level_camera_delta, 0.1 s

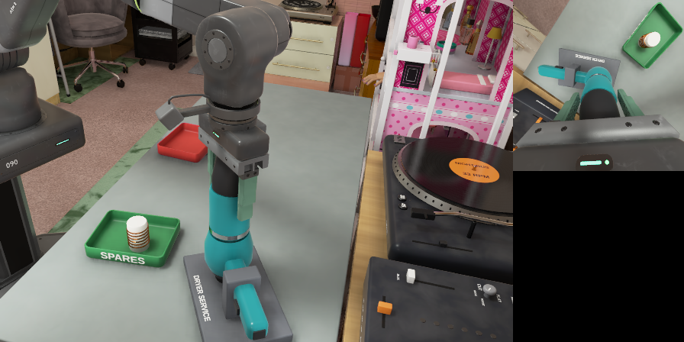R -17 383 549, 0 100 1, -54 -1 84, 71. Camera 1356, 3 52 85, 100 -5 0

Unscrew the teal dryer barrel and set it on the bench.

R500500500500549500500
